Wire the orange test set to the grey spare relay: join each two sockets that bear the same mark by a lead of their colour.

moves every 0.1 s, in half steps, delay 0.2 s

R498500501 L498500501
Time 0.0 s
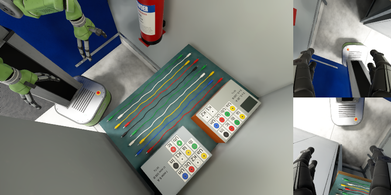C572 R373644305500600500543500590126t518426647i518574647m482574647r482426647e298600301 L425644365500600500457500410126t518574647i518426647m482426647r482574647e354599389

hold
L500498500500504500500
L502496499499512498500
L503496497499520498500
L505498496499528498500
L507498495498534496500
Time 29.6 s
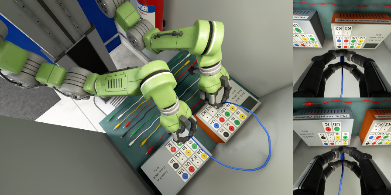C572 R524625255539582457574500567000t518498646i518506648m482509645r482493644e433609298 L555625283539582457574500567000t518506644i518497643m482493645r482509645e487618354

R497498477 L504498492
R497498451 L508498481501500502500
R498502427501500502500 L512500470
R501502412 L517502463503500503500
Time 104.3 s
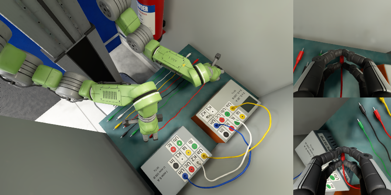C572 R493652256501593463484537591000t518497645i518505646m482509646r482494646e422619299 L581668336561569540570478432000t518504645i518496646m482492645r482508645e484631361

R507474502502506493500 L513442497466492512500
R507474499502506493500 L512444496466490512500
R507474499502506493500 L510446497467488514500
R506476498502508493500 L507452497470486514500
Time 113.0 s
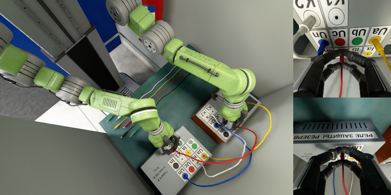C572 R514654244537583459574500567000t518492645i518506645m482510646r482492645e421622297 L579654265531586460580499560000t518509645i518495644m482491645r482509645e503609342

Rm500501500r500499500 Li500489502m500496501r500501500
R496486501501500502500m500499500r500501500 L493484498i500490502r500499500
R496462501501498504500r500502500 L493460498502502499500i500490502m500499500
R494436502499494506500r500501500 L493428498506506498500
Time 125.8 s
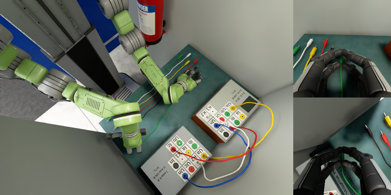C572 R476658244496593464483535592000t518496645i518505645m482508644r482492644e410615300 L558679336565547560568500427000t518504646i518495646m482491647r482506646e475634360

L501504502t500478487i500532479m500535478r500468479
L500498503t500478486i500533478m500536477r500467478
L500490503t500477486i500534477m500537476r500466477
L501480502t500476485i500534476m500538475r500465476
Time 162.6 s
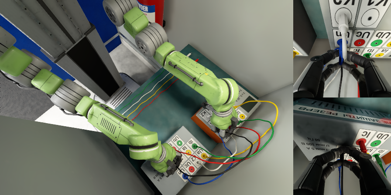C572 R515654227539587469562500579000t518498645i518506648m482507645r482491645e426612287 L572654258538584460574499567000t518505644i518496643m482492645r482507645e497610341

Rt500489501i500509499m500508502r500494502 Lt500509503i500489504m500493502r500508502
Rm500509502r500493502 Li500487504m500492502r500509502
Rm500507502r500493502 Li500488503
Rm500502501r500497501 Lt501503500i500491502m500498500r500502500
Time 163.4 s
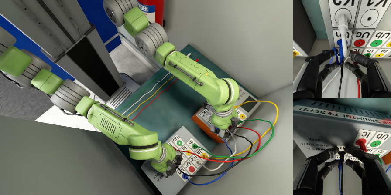C572 R515654228539587469562500579012t518485647i518513646m482515647r482484647e426612287 L572654258537584460574499567016t519515646i518482647m482485647r482515647e497610341

R493404503498488510500t500499500m500501500 L496402508512514498500i500503499m500499500r500501500
R491404505496482514500r500499500 L495404509516520497500i500504499m500499500
R488420507495478519500t500498500i500501500m500502500r500498500 L493418513520524496500t500501500i500502499m500498500r500502500
R483452511494476521500 L489450527523528497500
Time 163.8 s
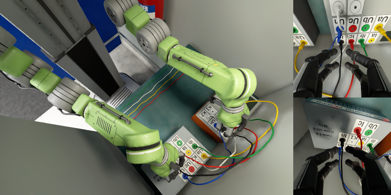C572 R514637228536588470556505583015t518485647i518516647m482515647r482485647e428606286 L572637259535586463579494561018t519516646i518482647m482485647r482515647e499603339

R478480518494474521500t500498500i500502500m500502500r500498500 L482480541523530497500t500502500i500499500m500498500r500503500
R470496527495474519500t500498500i500502500 L472498561523528494500m500498500
R464498532494474518500t500498500i500502500m500502500r500498500 L466498576523528494500t500503500i500497500m500497500r500503500
R459498536492474519500t500498500i500503500m500502500r500498500e485510517 L461498586523528494500
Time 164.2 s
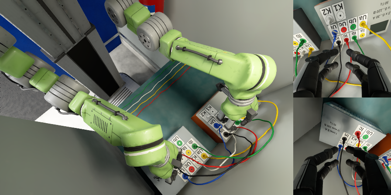C572 R511628230528592472538516591018t518483647i518517647m482517647r482483647e431599285 L569629266531590470589483541018t519517646i518483647m482483647r482517647e500597338

R456500538491476520500t500498500r500498500 L459500590523528494500t500503500i500497500m500498500r500502500
R457502540491474520500t500498500i500503500m500502500r500497500 L460502594522528492500m500498500r500502500
R459502541491472520500t500498500 L463504591522526492500t500502500i500498500m500498500r500502500
R457502540490474523500t500498500i500502500m500502500 L467506586522524492500
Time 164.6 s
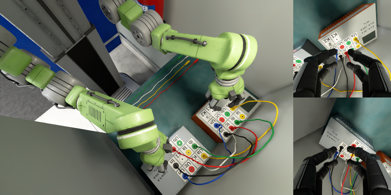C572 R502628238521593471518526595023t518480647i518520647m482519647r482481647e427601289 L561628284531593479594473518024t519520646i518480647m482480647r482520647e494602347

R457504540490474523500 L473506578522522492500
R459510536488474523500 L482508566521520494500
R462516533488474523500 L490512554517516496500
R467528532488474523500 L493516549516514495500
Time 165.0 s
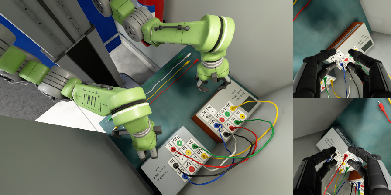C572 R493629246512594467494534594027t518478647i518522647m482521647r482479647e422602295 L555629302534593487594466497027t519522646i518479647m482479647r482521647e485607357

R468540534487474526500 L495522548515516493500
R467550535487476526500 L493530549515516493500
R468556534486478524500 L495532551516514495500
R468564534485478525500 L496538549516514495500
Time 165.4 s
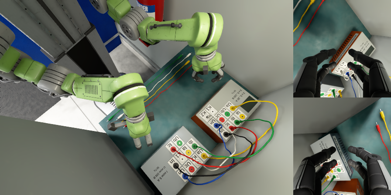C572 R486636253503591459469540587028t518478647i518522647m482521647r482479647e416606300 L554634313537593493591463482027t519522646i518479647m482479647r482521647e481611362

R470566532486480527500 L498540545513512494500
R470562530486482527500 L498544542513512494500
R470558530484482528500 L497544541513510494500
R471550528484482528500 L496542537511510494500
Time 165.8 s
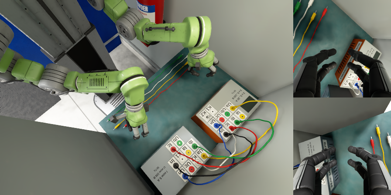C572 R479649260493586449449540576028t518478647i518522647m482521647r482479647e410613304 L554642323540592499587462469027t519522646i518479647m482479647r482521647e476617368

R472542526486484530500 L497538531509508495500
R473534524487488531500 L497534525507506497500
R476532525485490533500 L499532521507506497500
R479530522487490531500 L500528518506504498500
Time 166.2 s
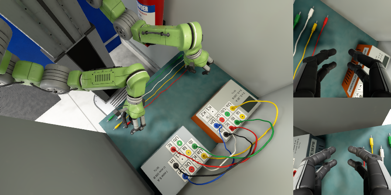C572 R473659265482577438431535564028t518478647i518522647m482521647r482479647e407617306 L554651331543590504583462460027t519522646i518479647m482479647r482521647e471622372

R478528520488492533500 L498524517506504498500
R480526519489494534500 L497516513
R481528521491494536500 L498512510502502499500
R484528518492494535500 L499508506
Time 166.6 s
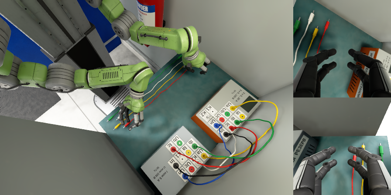C572 R468665269469564430420523556028t518478647i518522647m482521647r482479647e410618307 L554657334545589506581462455027t519522646i518479647m482479647r482521647e468625375

R484528515494496533500
R489522512496496527500 L497500500502500499500
R492516509498498520500 L497498500
R494508505
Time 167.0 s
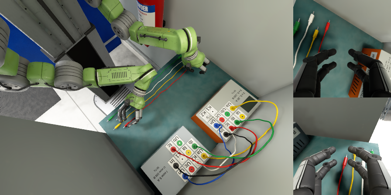C572 R465671273457550425415505552028t518478647i518522647m482521647r482479647e417618309 L554658335545589506581462455027t519522646i518479647m482479647r482521647e467626376

hold
hold
hold
R501512494500502500500t500503500i500496500m500496500r500504500
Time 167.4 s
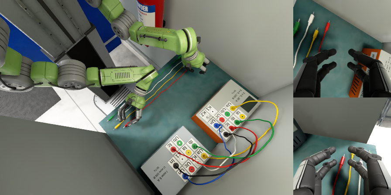C572 R464672273455547424414500551028t518478647i518522647m482521647r482479647e420617310 L554658335546589507581462454027t519522646i518479647m482479647r482521647e467626376

R504524489500504500500t500505500i500494500m500494500r500506500e519502498
R504530492t500505500e514496499 Le503506497
R500530497t500501500i500497499m500497499r500503499
R497522500t500508497i500488495m500487495r500512495
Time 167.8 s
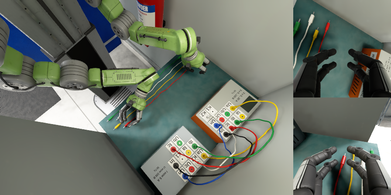C572 R465676272453547425415500553020t518482647i518518647m482518647r482482647e422618310 L554658335546589507581462454027t519522646i518479647m482479647r482521647e467626376

R497510500t500502500i500498500m500499500r500501500
R496508501t500505499i500493498m500493498r500507498
R498506501t500509497i500487495m500486494r500515494
Rt500522488i500470481m500469481r500531481
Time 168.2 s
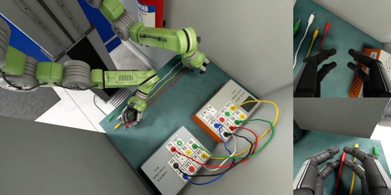C572 R465680272453547425415500553009t518487646i518511645m482511645r482488645e424619310 L554658335546589507581462455027t519522646i518479647m482479647r482521647e467627376

R497504500t500529480i500461469m500458467r500542467
Rt500527482i500465473m500458468r500542468
Rt500527482i500465473m500458467r500542467
Ri500465473m500457466r500543466
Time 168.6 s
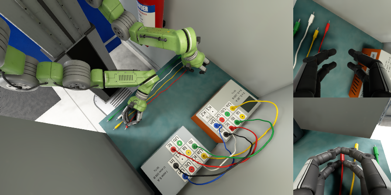C572 R465680272454547425415500553000t518493643i518502641m482508644r482492644e424619310 L554658335546589507581462454027t519522646i518479647m482479647r482521647e467627376

Rt500528480i500464471m500456464r500543464
Rt500529480i500464470m500456463r500544463
Rt500529479i500463469m500455462r500545462
Rt500530479i500462468m500454461r500545461
Rt500530478i500462467m500454459r500546459
Rt500531477i500461466m500453458r500547458
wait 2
R493492498501502492500
R493480495502504480500
R494470492504504471500m500453457r500547457
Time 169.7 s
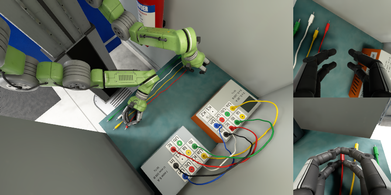C572 R465680272454547425415500553000t518493643i518502641m482508644r482492645e424619310 L554658335546589507581462455027t519522646i518479647m482479647r482521647e467627376

R492464491506504467500 L496498501500500500500
R493464488508506465500
R496466485508508465500
R497470484509508467500
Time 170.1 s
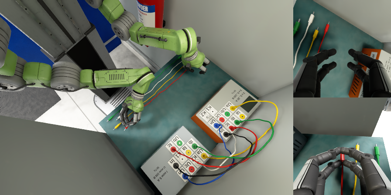C572 R464674270463560429419516556000t518493643i518502641m482508645r482492645e414617308 L554658335545589507581462454027t519522646i518479647m482479647r482521647e467627376

R498470481510510468500 L498500501502502499500
R498472481512512470500 L495502507511508494500
R498474481512512470500 L490506510520514489500
R498476481512514470500 L489510514526518487500
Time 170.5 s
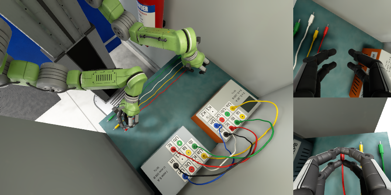C572 R464668267475573436429531563000t518493643i518502641m482508645r482492645e404615307 L554658336546588507580462453027t519522646i518479647m482479647r482521647e467627376

R499478480511516473500 L487512516529518484500
R499480480511518473500 L487516516529516484500
R501480479513520471500 L489516514527514486500
R502482477514520473500 L489516514528510487500
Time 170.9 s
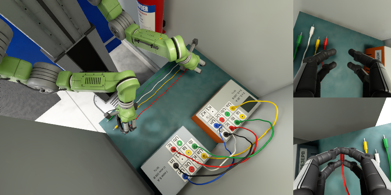C572 R465663263485582445443538573000t518493643i518502641m482508645r482492645e398614306 L552661339556581517569466437027t519522646i518479647m482479647r482521647e463629378

R502484477513522474500 L487516513528508487500
R501486479513524474500 L489518512527508489500
R502486480511524476500 L489518512525508490500
R501490486507518484500 L487520513528506490500
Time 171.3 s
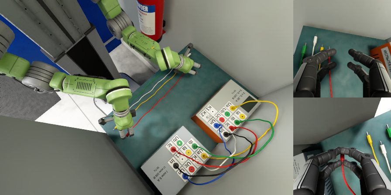C572 R465660258494589456464540584000t518493643i518502641m482508645r482492645e395612307 L550664342565571528561474425027t519522646i518479647m482479647r482521647e460631382

R501496492504510492500 L487522516531504490500
R500498497502504496500 L487526516534504491500
Re503546497 L487528516535504492500
Re503544497 L489522512528502493500
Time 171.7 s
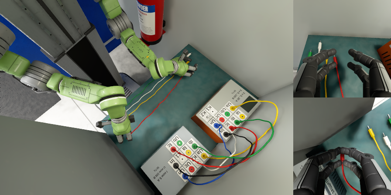C572 R466658255499592461478538590000t518493643i518502641m482508645r482492645e395612307 L548668345571558539556487418027t519522646i518479647m482479647r482521647e459633383

Re503538497 L492514509519500495500
hold
L497500503503500500500
hold
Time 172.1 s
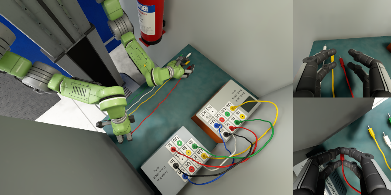C572 R466658255500592461478538590000t518493643i518502641m482508645r482492645e395613307 L546672347574547548555500416027t519522646i518479647m482479647r482521647e460634382

L498500501
hold
R498500501 L503506500500494500500t500495500i500506500m500506500r500494500
L510518497500482500500
L513526497500478500500
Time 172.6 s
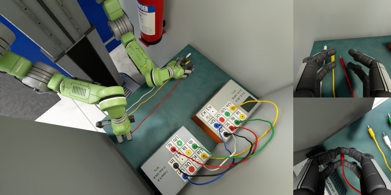C572 R466658255499592461478538590000t518493643i518502641m482508645r482492645e395613307 L546672347574547549555500417027t519522646i518479647m482479647r482521647e460634382

L509530498500484500500i500504499m500504499r500496499
L503526500t500489496i500517493m500517493r500483493
L498518501t500499500i500503499m500503499r500497499
L498508501t500492497i500512495m500512495r500488495
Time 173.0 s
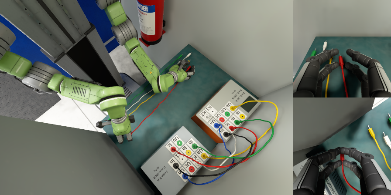C572 R466659255499592461478538590000t518493643i518502641m482508645r482492645e395613307 L548678347567547558565501424015t519517646i518485646m482485646r482515646e465635375

L497506503t500504502i500492503m500493503r500507503
L498506501t500499502i500499503m500495503r500505503
Lt500500502m500495502r500505502
L500506503498500501500t500497501
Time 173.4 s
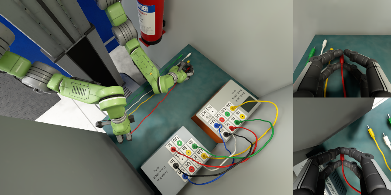C572 R466658255500592461478538590000t518493643i518502641m482508645r482492645e395613307 L548680347567547558565500424000t519510644i518494643m482491644r482509644e465635374

Lt499495500i500505500
Lt499495500i500505500
Lt500495500i500505500
Lt500495500i500506500
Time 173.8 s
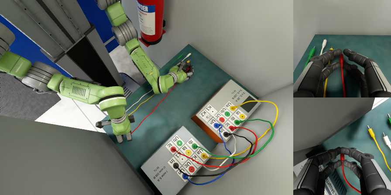C572 R466659255500592461478538590000t518493643i518502641m482508645r482492645e395613307 L548680347567547557565500424000t518508647i518493647m482489645r482510645e465635374

Lt500494500i500507500
Lt500497499i500504498m500498501r500502501
Lt500487494i500519490m500512496r500488496
Lt500473483i500537473m500531482r500469482
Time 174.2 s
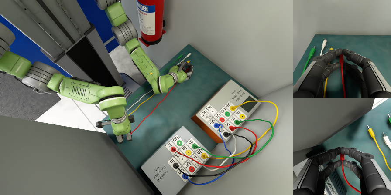C572 R466658255500592461478538590000t518493643i518502641m482508645r482492645e395613307 L548680347567547557565500424000t518506648i518494649m482489645r482511645e465635374

Lt500462470i500550453m500546464r500455464
Lt500459466i500553446m500548458r500453458
Li500553446
Lt500461467m500548457
